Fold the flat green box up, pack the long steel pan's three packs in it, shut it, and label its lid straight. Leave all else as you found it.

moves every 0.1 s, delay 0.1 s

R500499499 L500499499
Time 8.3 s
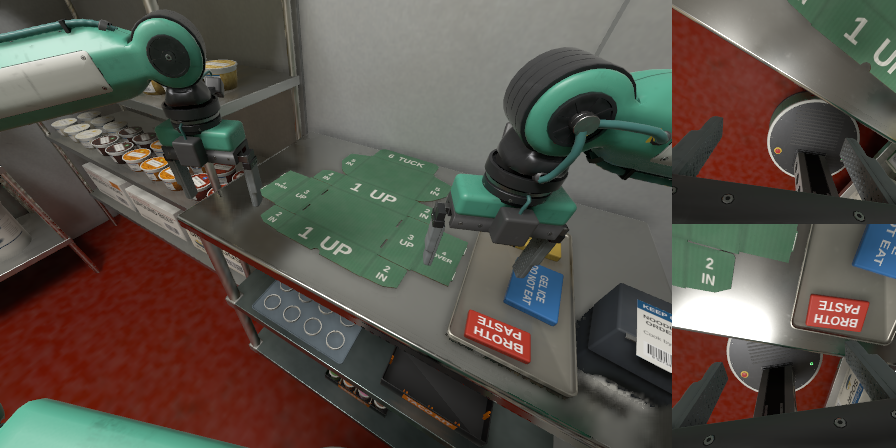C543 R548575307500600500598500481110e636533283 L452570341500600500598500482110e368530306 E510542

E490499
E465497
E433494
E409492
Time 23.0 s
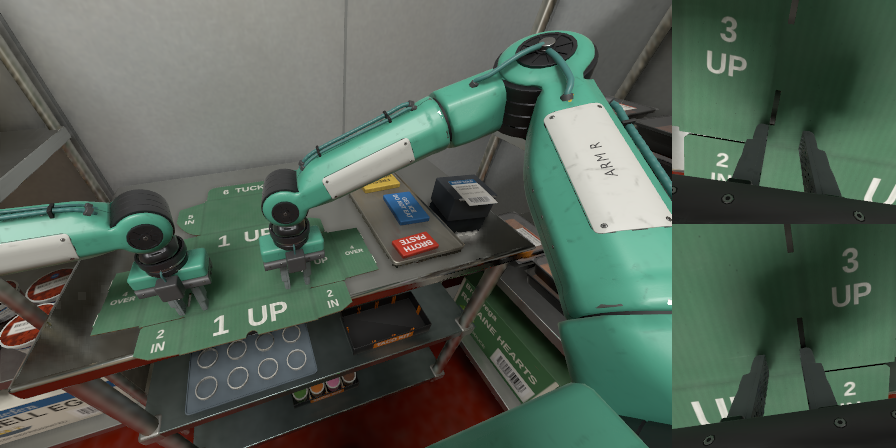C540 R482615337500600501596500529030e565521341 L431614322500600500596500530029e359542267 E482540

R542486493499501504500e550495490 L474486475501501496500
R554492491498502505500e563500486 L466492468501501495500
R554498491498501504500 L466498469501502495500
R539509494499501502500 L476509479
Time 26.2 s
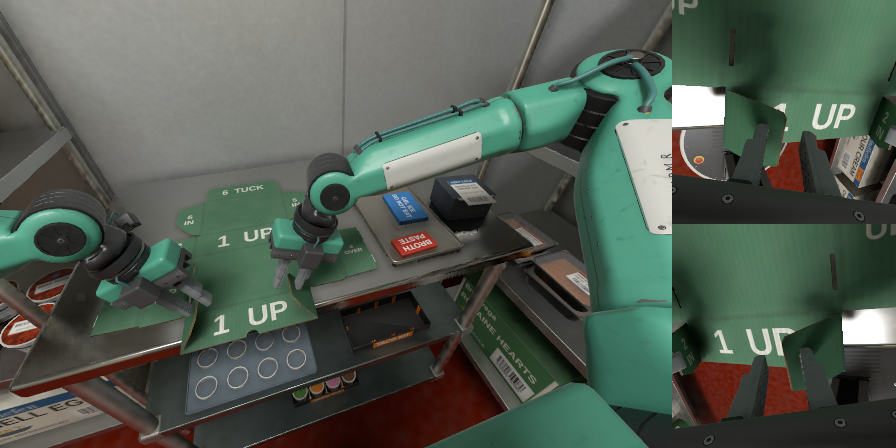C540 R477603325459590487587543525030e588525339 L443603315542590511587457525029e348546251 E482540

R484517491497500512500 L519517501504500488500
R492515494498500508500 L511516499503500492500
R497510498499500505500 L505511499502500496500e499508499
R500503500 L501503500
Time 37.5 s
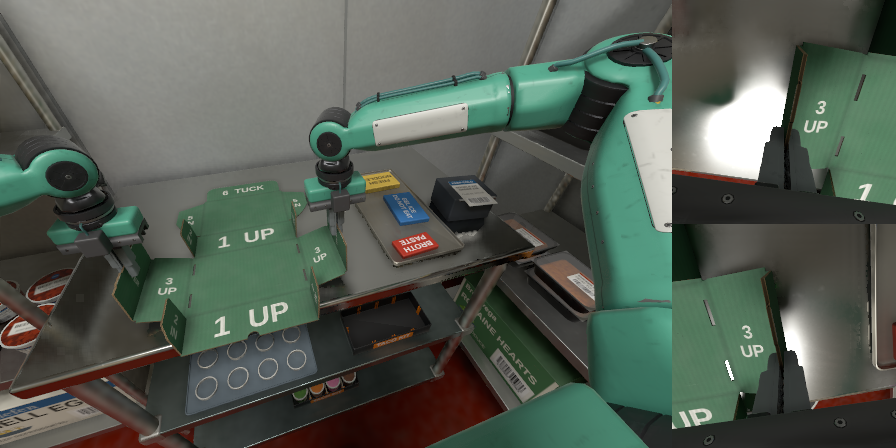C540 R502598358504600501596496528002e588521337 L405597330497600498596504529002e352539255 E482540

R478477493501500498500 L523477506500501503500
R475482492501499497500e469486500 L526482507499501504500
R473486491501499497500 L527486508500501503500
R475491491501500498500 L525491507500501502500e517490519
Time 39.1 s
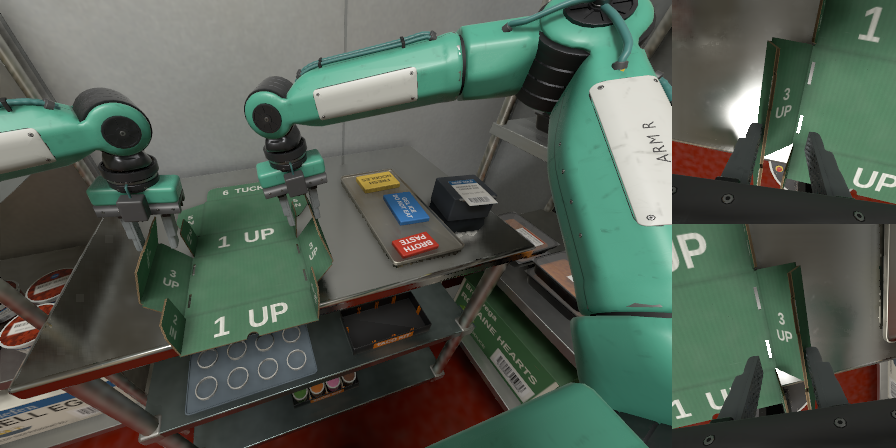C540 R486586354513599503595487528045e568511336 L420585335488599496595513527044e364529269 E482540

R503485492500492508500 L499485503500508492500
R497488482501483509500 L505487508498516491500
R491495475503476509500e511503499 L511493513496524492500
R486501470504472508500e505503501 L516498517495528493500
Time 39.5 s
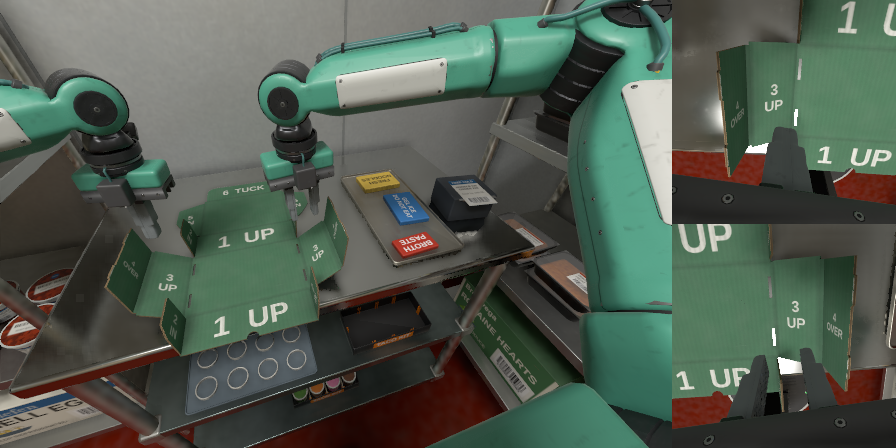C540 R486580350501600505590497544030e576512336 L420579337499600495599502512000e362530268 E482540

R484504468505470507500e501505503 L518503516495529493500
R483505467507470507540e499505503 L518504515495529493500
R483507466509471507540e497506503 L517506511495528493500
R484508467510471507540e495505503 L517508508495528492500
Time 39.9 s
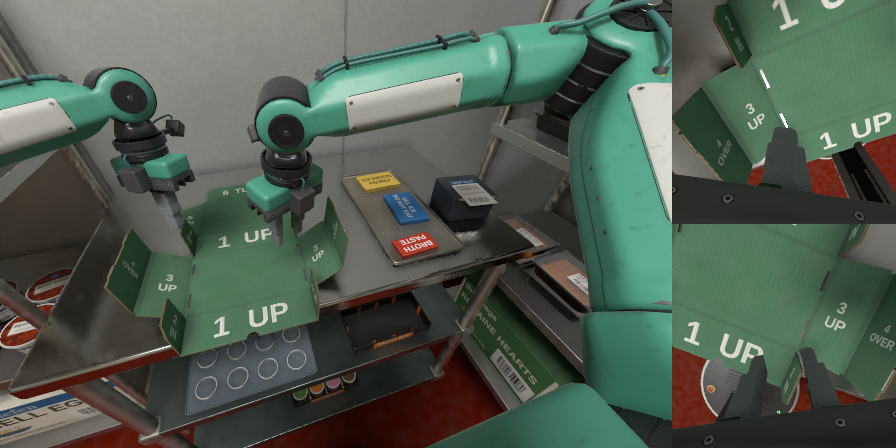C540 R479582336487598511563499578045e577512336 L428581344505599486595491470000e368534276 E482540

R484510468512472507521 L516512505495527491500
R484511469513473506500 L516514502495525491500
R484513468515473506500 L515516499495524491500e511516514
R485513469516474507500 L515517498495524490500e512515514
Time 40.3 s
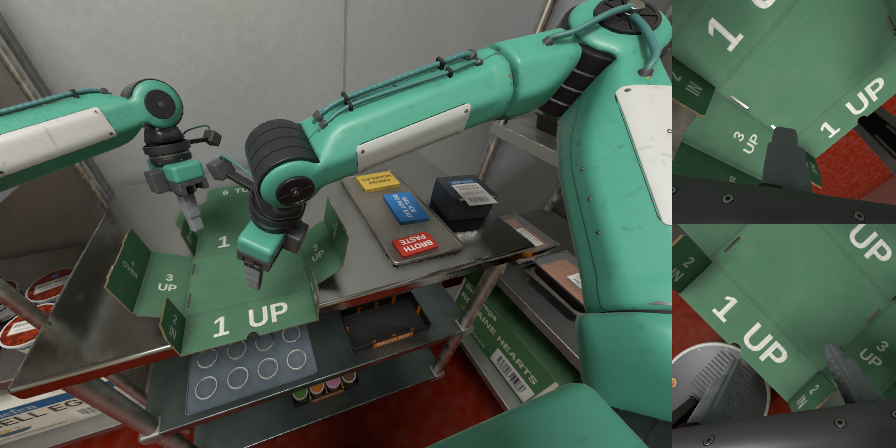C540 R472587323472594521527487595076e574513337 L434586346510596475574476438000e374540284 E482540

R485513469516474507500 L515518498495524490500
R484514470515474506500 L516519498495524491500
R481518472515474506500 L515524498495523491500
R479523476514476506500e471516509 L514531498495522491500
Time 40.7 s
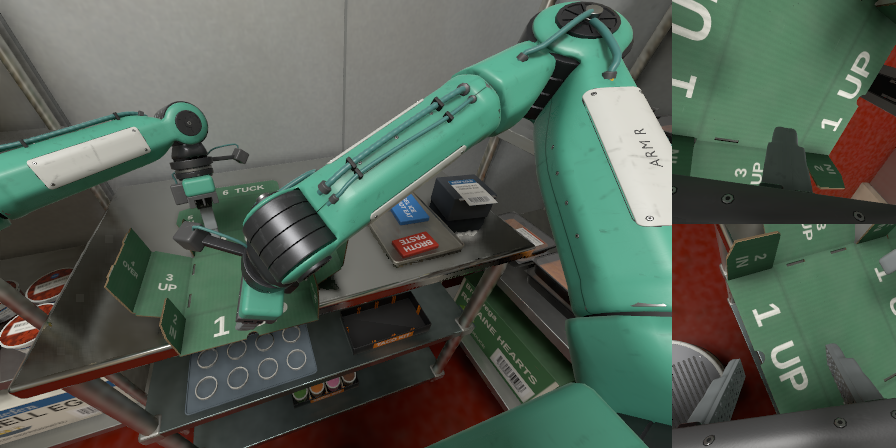C540 R464593311454584527491466593076e566514338 L441594346513592463544462419000e379547290 E482540

R476529487510484505500e469522510 L510540498497515494500
R475531499505492503500 L505543498499507497500
R481524504 L501535499
R489514504 L500523499
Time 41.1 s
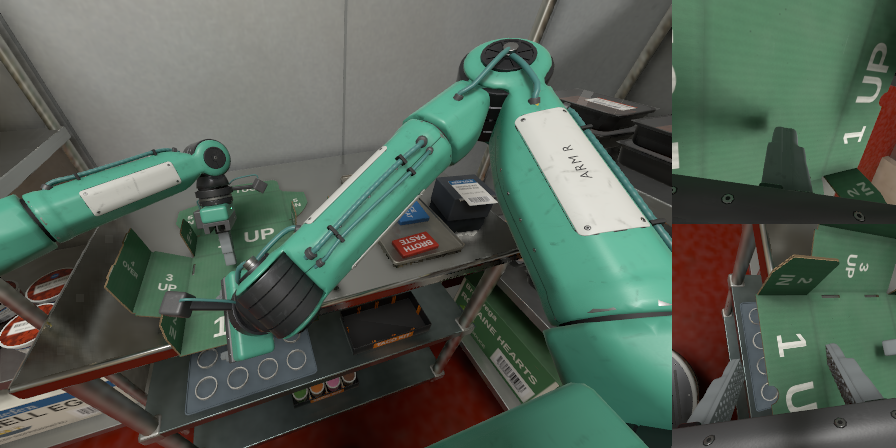C540 R454605307444578526475453585076e553523342 L444611345513589457525455414000e383558293 E482540

R494508502 L501514499e501505500
R496506501 L501512498
hold
L501511498499500500500
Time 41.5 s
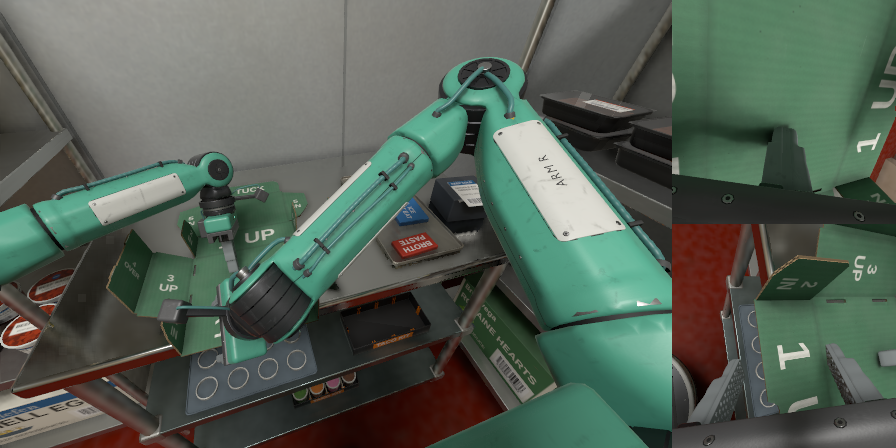C540 R451610309444578527475453585076e549528345 L444616347513590458525456414000e383561294 E482540

hold
hold
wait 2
R500499501
hold
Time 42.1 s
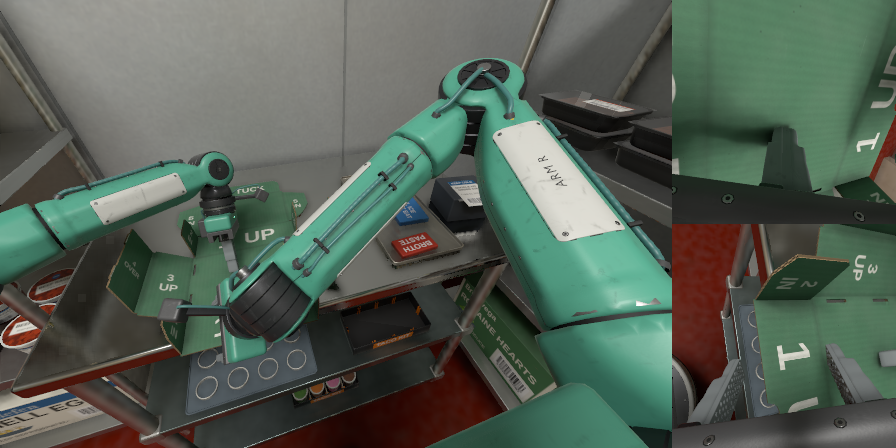C540 R451610309444578526475453585076e549529345 L444615347513589457525455414000e383561295 E482540

hold
hold
R495507503 L501512498
R489514506501500500500
R484519509 L501513498
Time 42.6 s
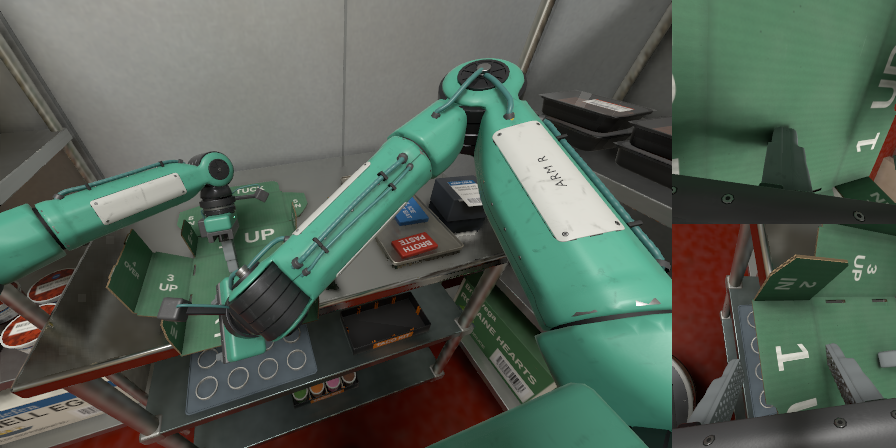C540 R450611310443578527475453585076e549529345 L444615347513589457525455414000e383561295 E482540

R484519510
R489511511
R494498512
R497486510e506486497
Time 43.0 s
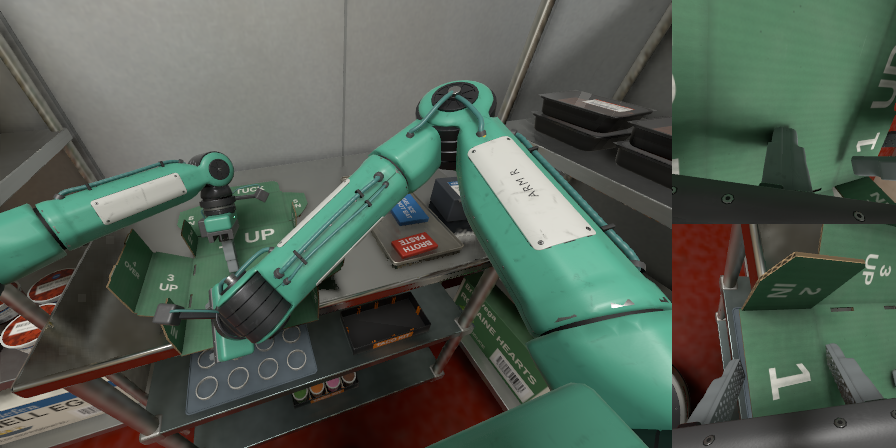C540 R444618314444578527475453584076e544535346 L444615347513589457525455414000e383561295 E482540

R498479509499500500484e508480495
R498477512493500498500e513477494
R497478517486501496460
R496484518479501494500 L502513496
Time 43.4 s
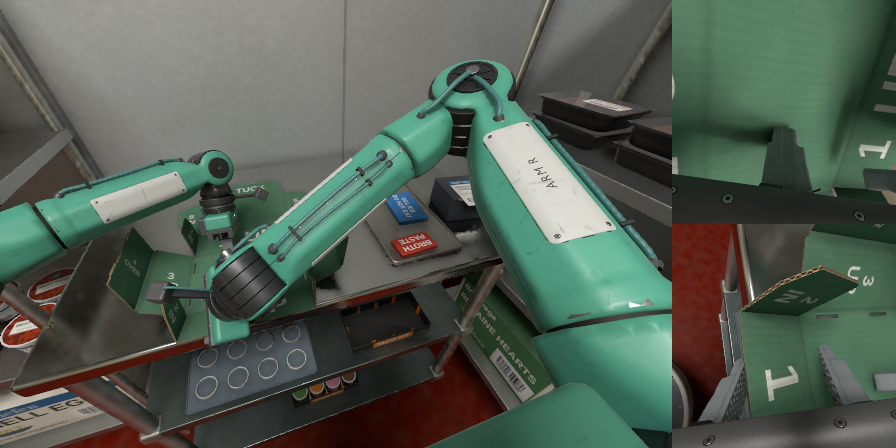C540 R444611316445580523474458587062e547528345 L443615348513590458525456414000e383561295 E482540

R495488514474500493460
R495491509476500494500
R496494504482500495500
R498495499490499498500
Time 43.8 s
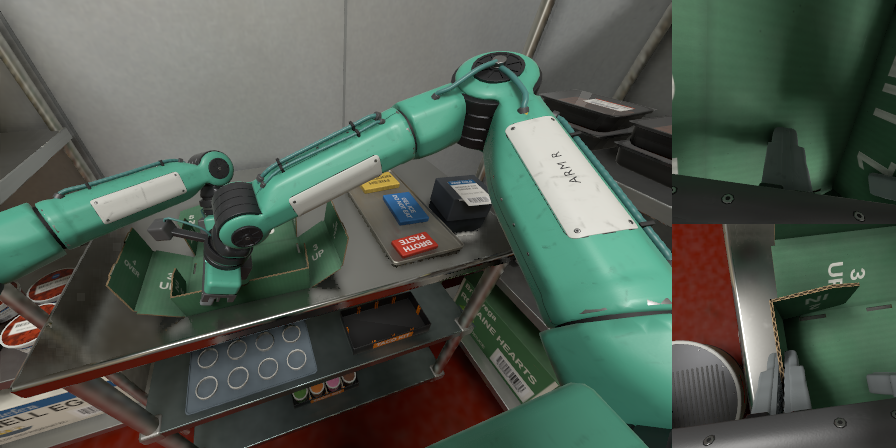C540 R442606322453588495473491596003e553528345 L444615347513590457525455414000e383561295 E482540

hold
hold
R499497495 L502505497500500500540
R498499494499500500500 L501497498501500500540
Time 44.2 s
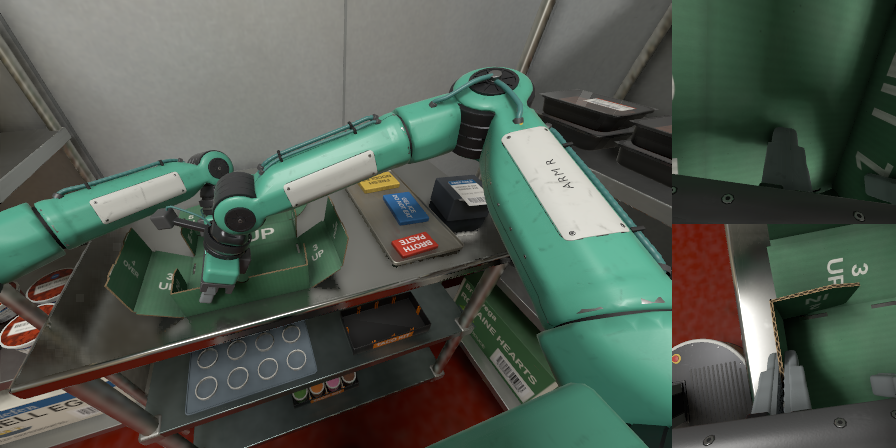C540 R442606322455589489472498596003e553531345 L444615347512589457525455414000e383561294 E482540

R498501494 L496489504505500501540
R499502491 L487487516510499502540
L478487526515499504540e494484496
R501503496 L472488532520500505540e491481493
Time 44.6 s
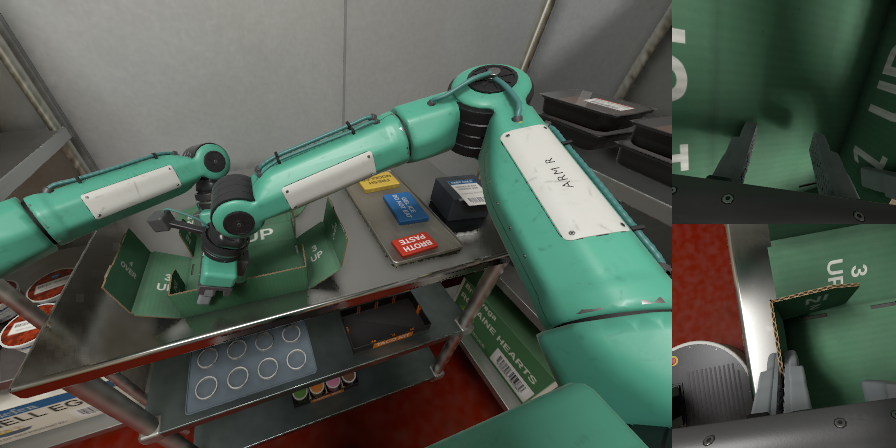C540 R441606321455588489473498596003e552530345 L441611349511592462525461412059e382558293 E482540

L467489535522500506521
L465491533521500506500
L465494521516500505500
L466498507510500503500
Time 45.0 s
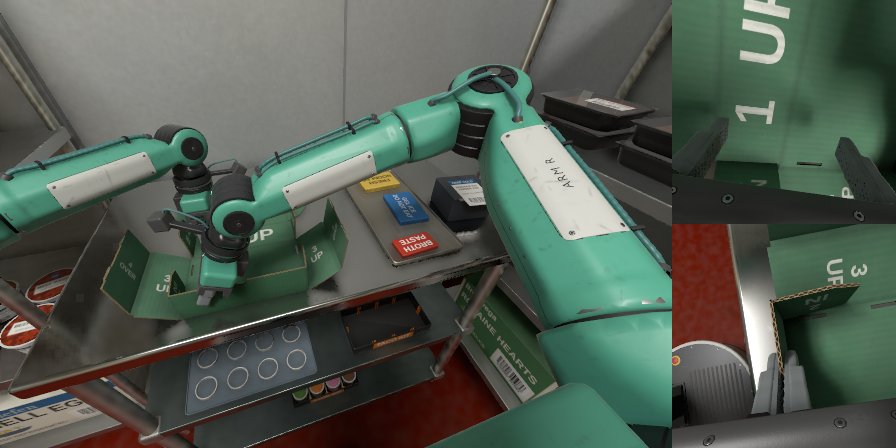C540 R441606320455588489473498596003e553530345 L428607363503599490528490404100e377552289 E482540

L470500497
L476500492
L489500489
L499499486e492498491
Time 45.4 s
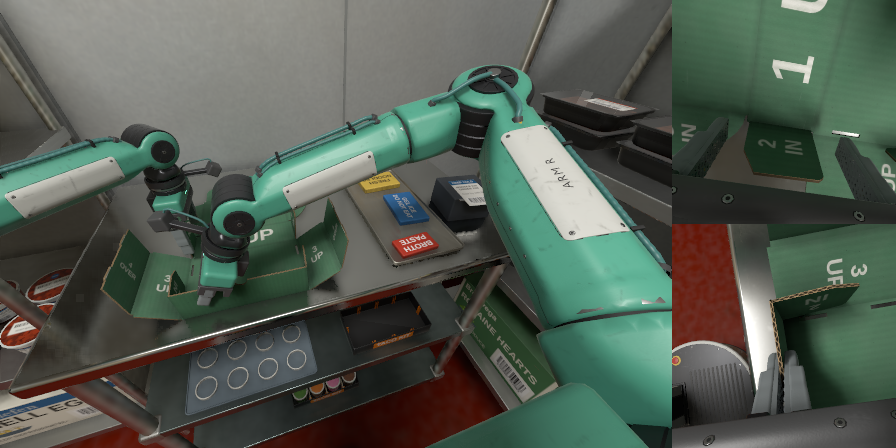C540 R441606320455588489473498596003e553530345 L415606364501600499528499404100e370552283 E482540

L505494483
L506488482500500500476
L506484481
L507481479
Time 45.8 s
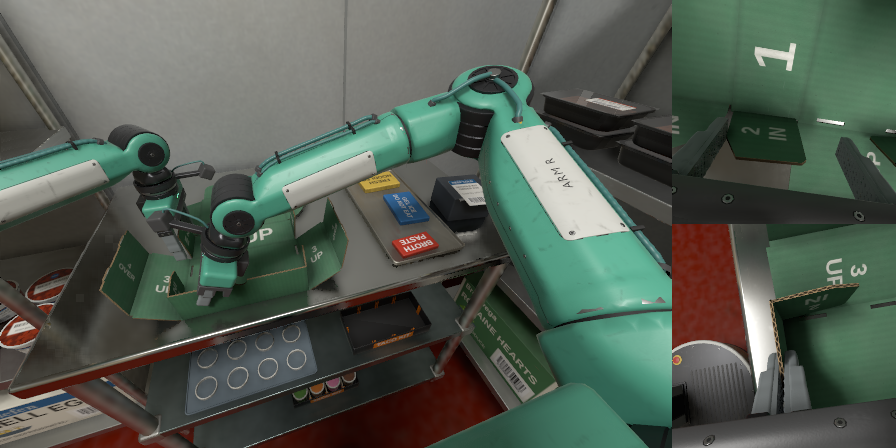C540 R441606320455588488472499596003e553531345 L416604357500600500528500404100e366550278 E482540

L509484473
L510489470
L511496470e493498491
L510502471e493499491
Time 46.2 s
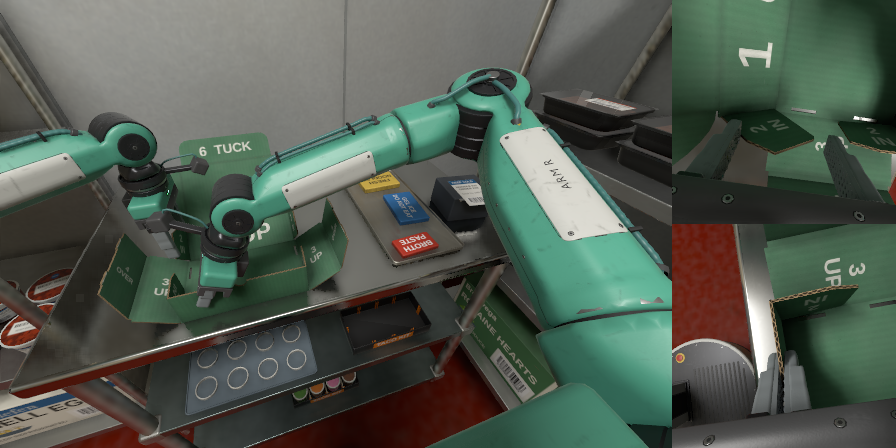C540 R442606320455589487471500596003e553531345 L418596349500600501528501404077e362547274 E482540

L509506474e494500492
L508509478e495504494
L506511483
L504512488
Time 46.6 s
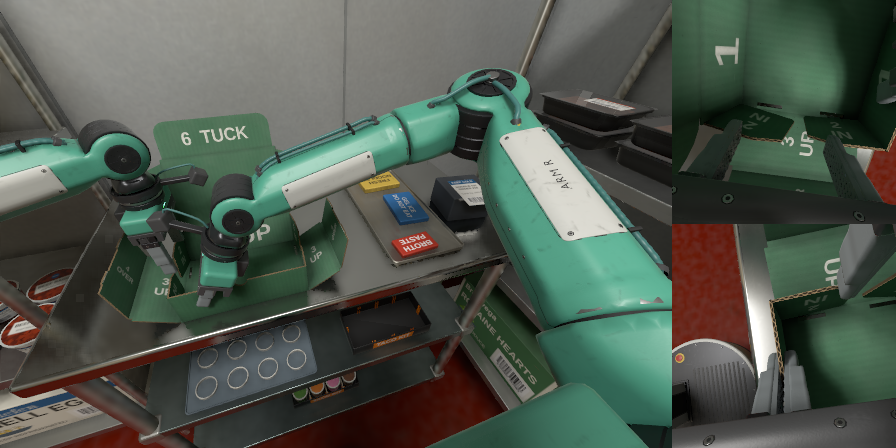C540 R441606320455589487471500596003e553531346 L422596339500600501528501404076e359546270 E482540

L503512491
L502513494
hold
L501511497
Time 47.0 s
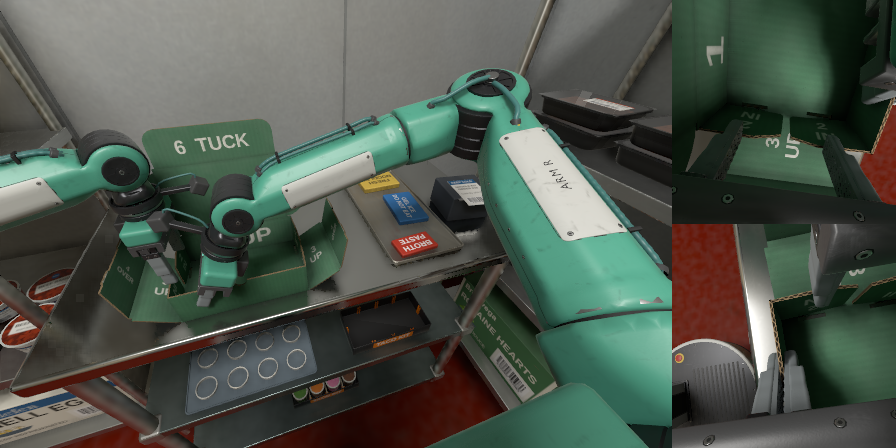C540 R441606320455589487471499596003e552531346 L423598336500600502528501404075e358547269 E482540

hold
hold
R500499504499502500523 L502512498498500500497
R501495505499502500527 L503512498
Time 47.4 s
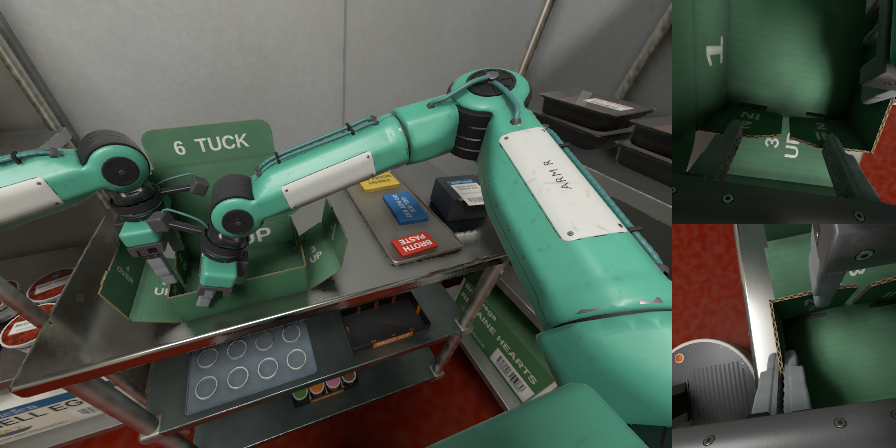C540 R441606320455589487471500596003e552531346 L423598336500600501528501404074e358547269 E482540

R501486505 L504512498
R503475506500503500500e507487497 L504512499
R509461509498508499500e515478494
R519455515496516497500e524474492
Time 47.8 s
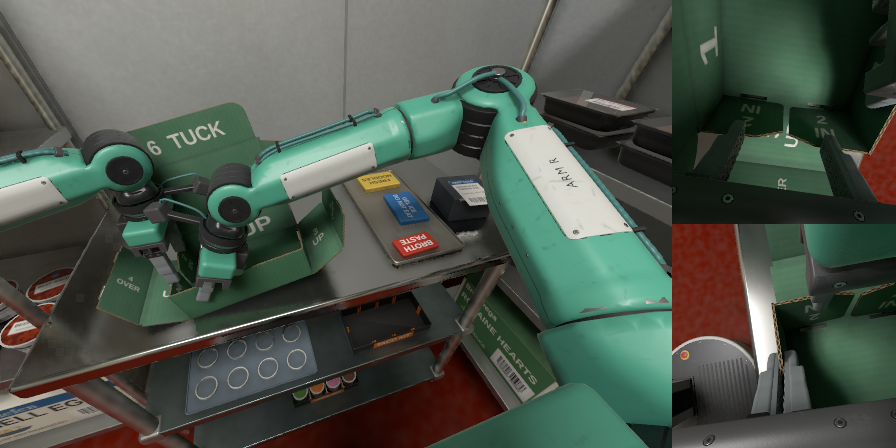C540 R442601321457589486472502596009e554530345 L424599335500600500528500404071e359547269 E482540

R530468518493523494500e529478492
R536480522492526492500e530482492
R539487525491528491500e530486492
R539487525490528491470e528486491
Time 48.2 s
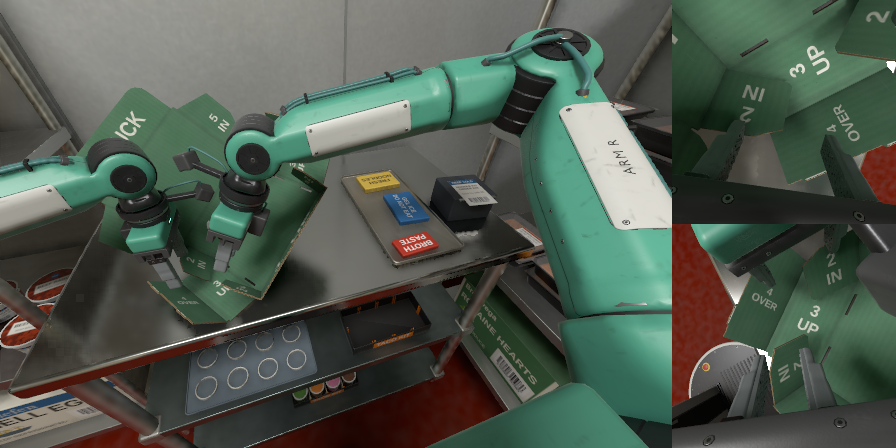C540 R455588330462592491506513599030e565520341 L424601335500600500528500404071e359548269 E482540

R539488524490528491500e526488491
R538490523491528491500
R537492524492529491500
R535493524493529492500
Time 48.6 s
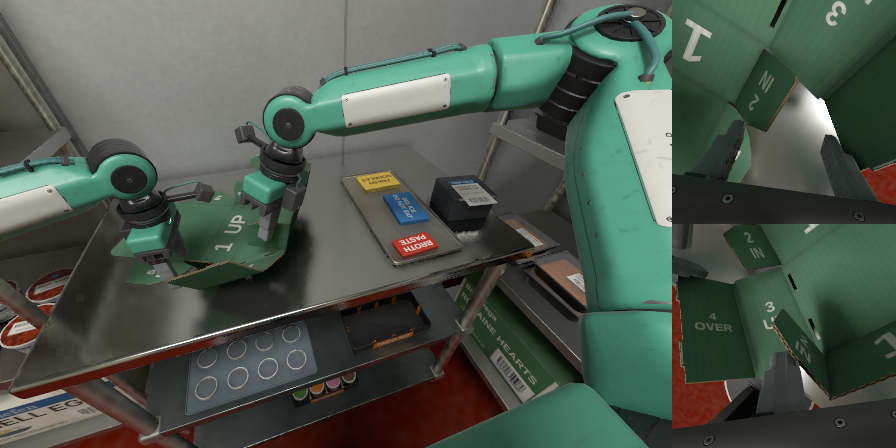C540 R471583340470595492548523585000e577515337 L424601335500600499528499404071e358548269 E482540

R535494524493530493500e520492490
R535495524493530494500e519492490
R535495524494529494500e518494491
R537497524494528494500e519497491
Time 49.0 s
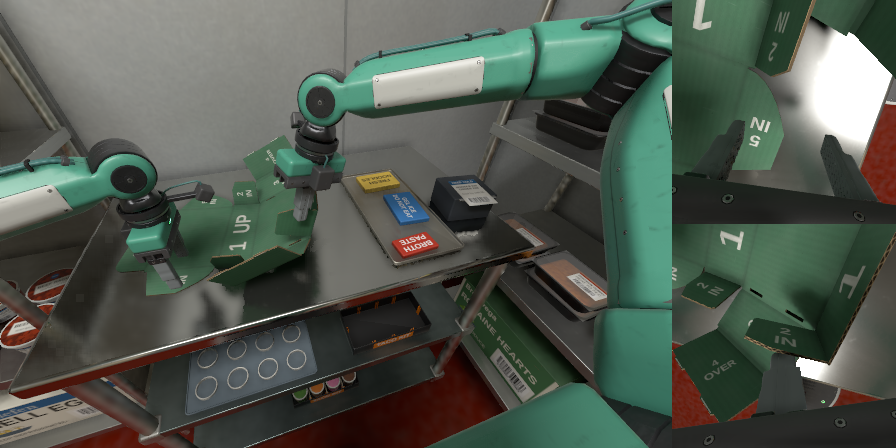C540 R486581351476597493582524552000e587512332 L424601335500600499528499404071e358548269 E482540

R543501522495521497500e528505491
R548506520496513500500e537514491
R551514517498506503500e542522491
R546522513499501505500e540527491
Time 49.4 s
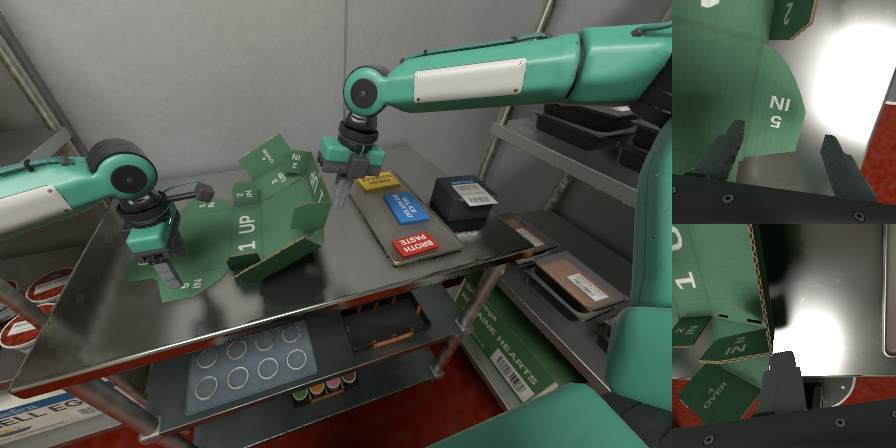C540 R505583360477597493593524527000e600513328 L424601335500600499528499404071e358548269 E482540

R532536508498500506500e530530496
R515548504498500506500e517531503
R500552500498500507500e505529509
R490551497498500508500e499526511
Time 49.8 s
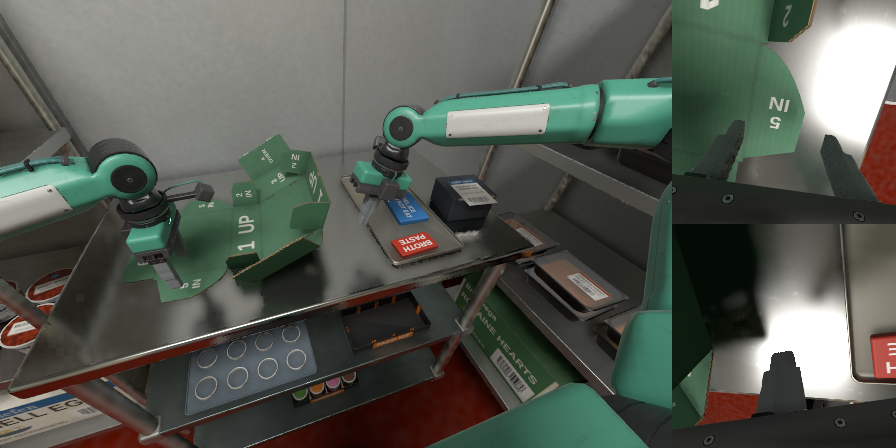C540 R516600363468594490591534525000e613525326 L424601335500600499528499404071e358548269 E482540

R479539492498500507500
R470525490499500506500
R472507491
R480494493
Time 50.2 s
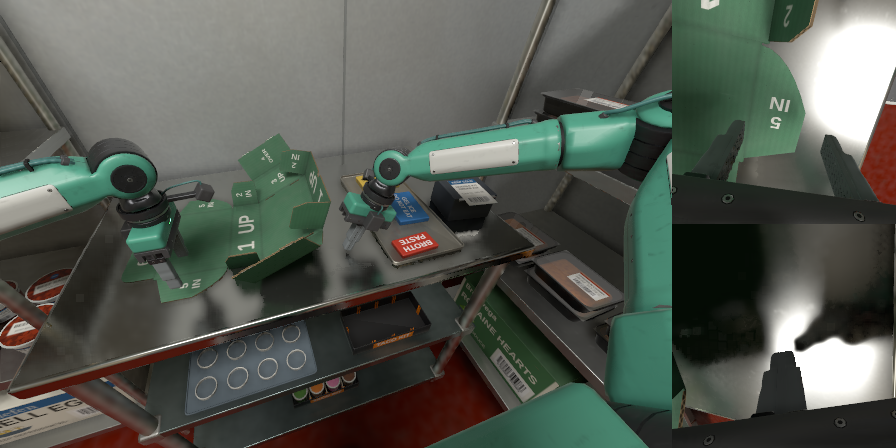C540 R507614360459590488587543524000e610533331 L424601335500600499528499404071e358548269 E482540

R486481494
R488474495e491487501
R486471494500500502500e490488501
R481472493499500504512e491492502
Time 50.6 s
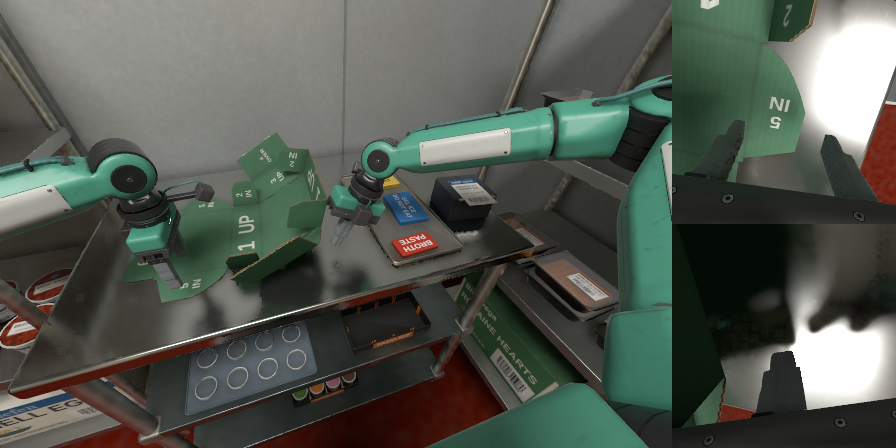C540 R500607358459590488587543525000e606530332 L424601335500600499528499404071e358548269 E482540

R476477492498500505500e489497505
R474482492498500506532e488499506
R474489491498500506500e486501507
R474494490499500505519e484501508
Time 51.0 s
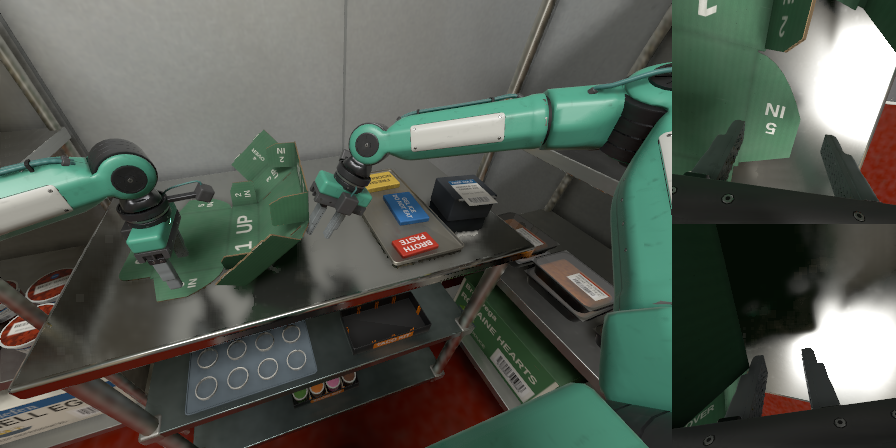C540 R490598356452587486583550523042e602527333 L424601335500600499528499404071e358548269 E482540

R477496491e482499508
R481497493e483498507
R489498496e489499504
Re495500502
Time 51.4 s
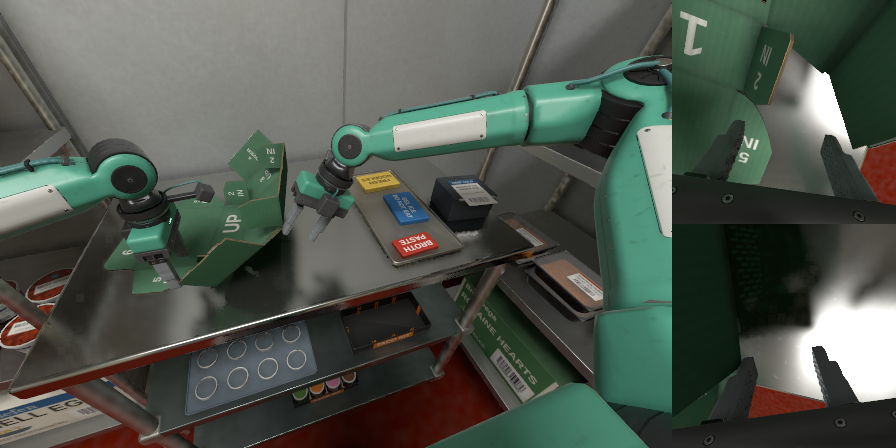C540 R481597353449585486582553523052e596526336 L424601335500600499528499404071e358548269 E482540

hold
hold
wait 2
R500499498
hold
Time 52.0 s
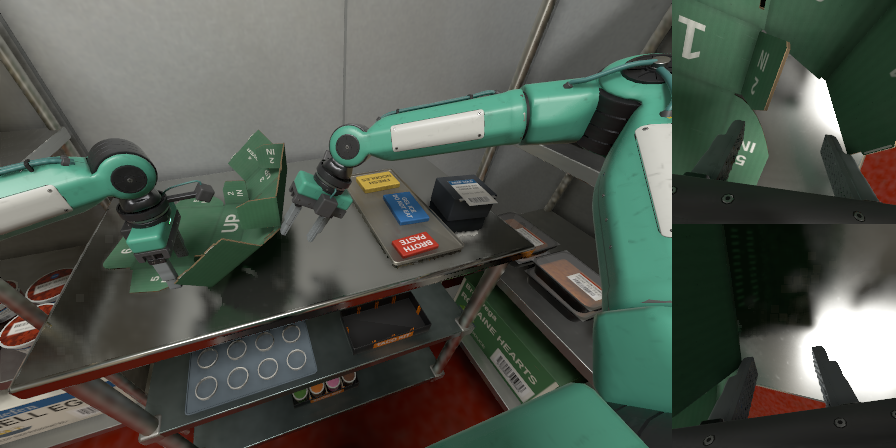C540 R481597353449585486582553523052e595526336 L424601335500600499528499404071e358548269 E482540

hold
hold
R510496500 L493495499500500499484
R519492501500498500500 L489490499500501498460
R526486502503490500500 L497487499501505493460
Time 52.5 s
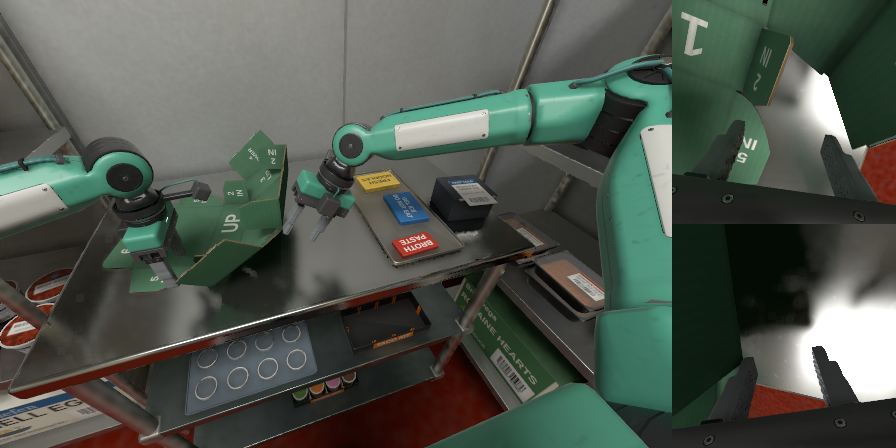C540 R484596353449585486582553523052e597526335 L422600335501600499528499404071e358548268 E482540

R526481504507482499500 L509489499503509489460
R518480505509476499500e504501498 L518495500503510487500
R506482504510472499500e491498504 L524499501503509488500
R500483503511471498500e485498507 L523502502502508489460
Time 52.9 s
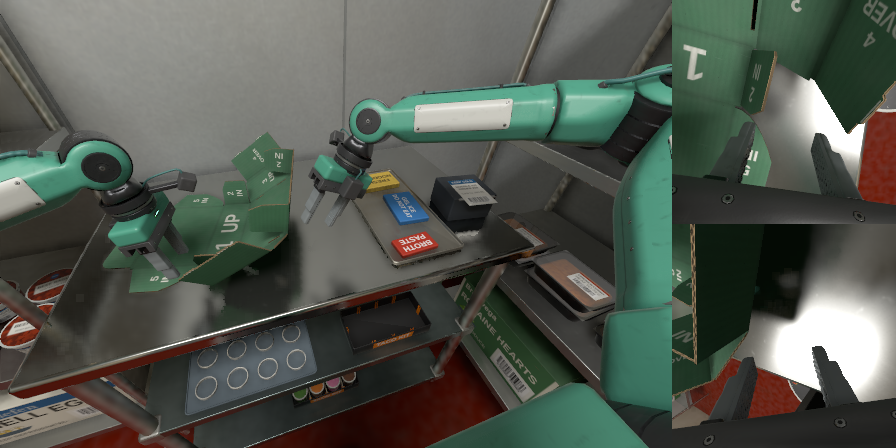C540 R492588355455587480572549550052e603528333 L426597335516599501516499401042e355550265 E482540

R499484503511471498500e484497507 L520502501502507492468
R500483503511471499500e484496506 L512501500501504495500
R500483503511472499500e484497506 L505499499
R500483503511472499500e484496505
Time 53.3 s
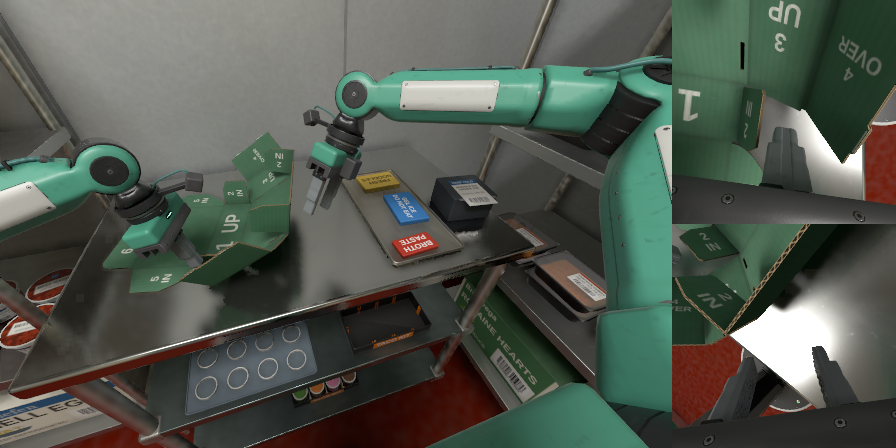C540 R492582357466591477543537582052e598526335 L433598336526596502507500400000e356554266 E482540

R500484503510471499500e484494504
R500483503510471499500
R499484503510471499500
R497485504510471500500
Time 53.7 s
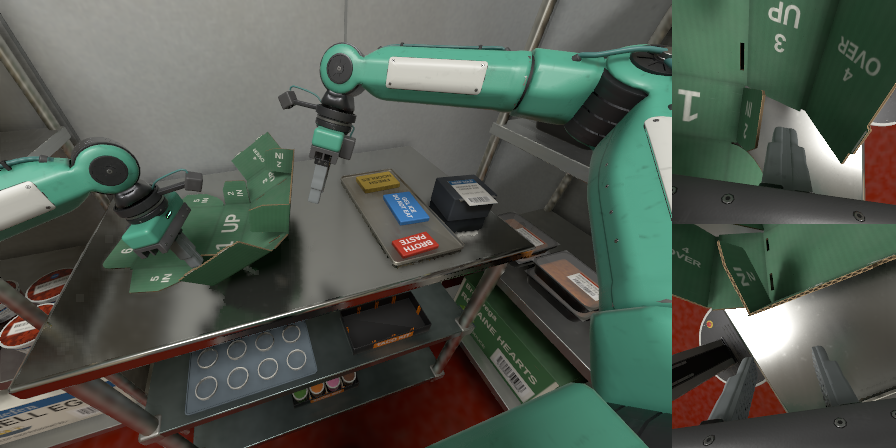C540 R492574359477595479505523597052e592524336 L433598336526596502508500400000e356554266 E482540

R495486505508471501500e483498505
R494487506506471502500e481498505
R491488507505470502500e479500506
R489491507503470503500e476504508
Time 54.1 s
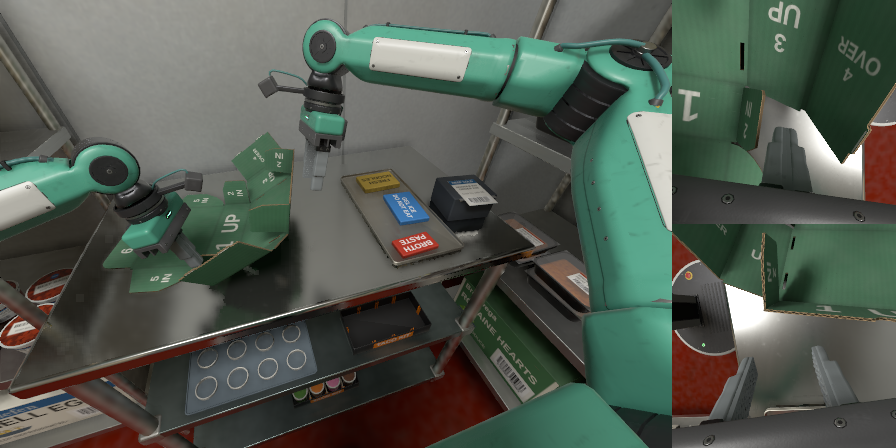C540 R490569361484597480462513592052e586522338 L433598336526596502508500400000e356554266 E482540

R487492508502470503500e474506509
R486493509501469503500e472507508
R485492509501469504500e470506507
R485492508500470504500e469506506
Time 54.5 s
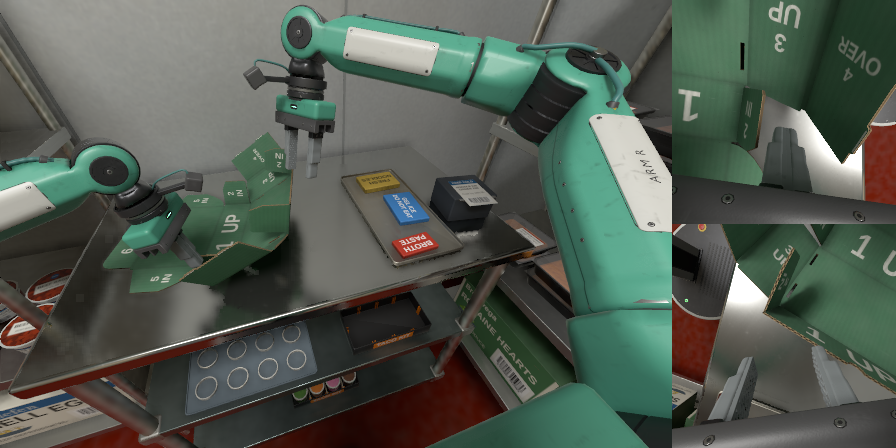C540 R484566366490596476425508566052e575524341 L433598336526596502508500400000e356554266 E482540

R486491508500470504500e469505505
R486493508501470503500e467504504
R486494508501469503500e465504503
R486497506499470504500e467506502
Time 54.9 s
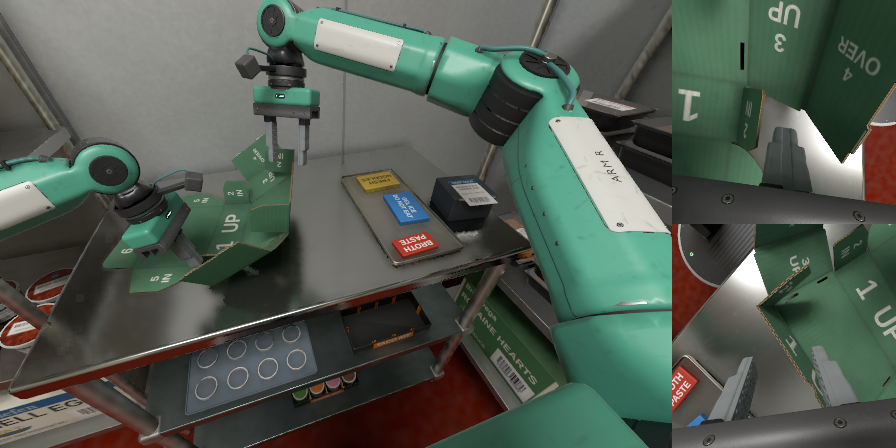C540 R478563370496596472404504527052e563526343 L433598336526596502508500400000e356554266 E482540

R487501503496472504500e468509502
R492509498494481502500
R498514493493491501500
R502511494495497500500
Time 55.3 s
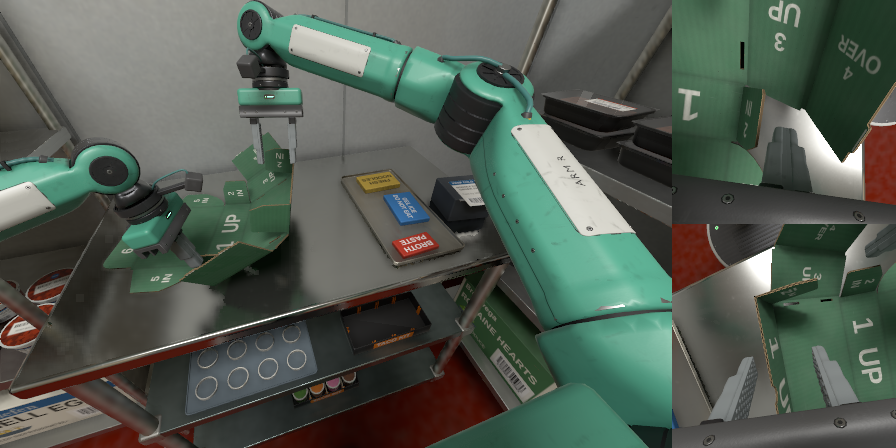C540 R473565370503594465400501493052e552529344 L433598336526596502508500400000e357554266 E482540

R502503497
hold
hold
R506504498497500504500
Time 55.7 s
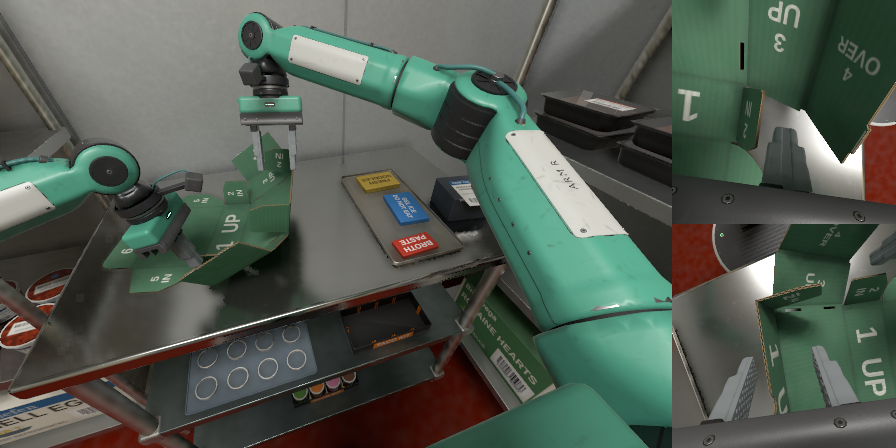C540 R473567369503593463400500492052e551532345 L433598335526596502508500400000e356554266 E482540

R512510498494500507500
R517516498492500510500
R516519495492500510500
R510521491495500507500e521518503
